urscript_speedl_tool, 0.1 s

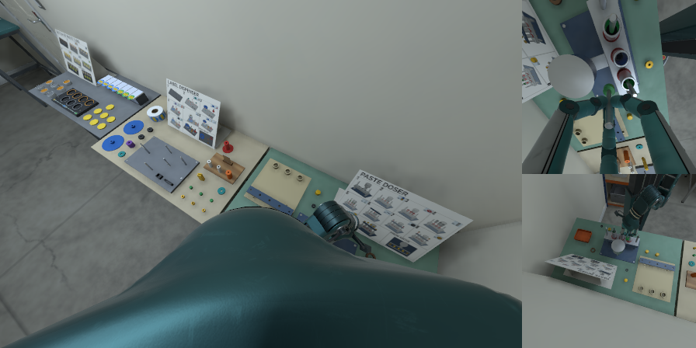R 242 656 130, 0 100 1, -99 0 -15, 4, tips 0 -11 151, 10 6 152, -8 4 152. Base. Camera 902, 0 87 49, 100 0 0

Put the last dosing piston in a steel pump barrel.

speedl(in_tool([0.170, -0.027, 0.007, 0.00, 0.00, 0.35]), a=5)
rq_move(255)
set_thumb([0.000, 0.000, 0.000])
set_index([0.000, 0.000, 0.000])
set_middle([0.000, 0.000, 0.000])
set_base([0.000, 0.000, 0.00])
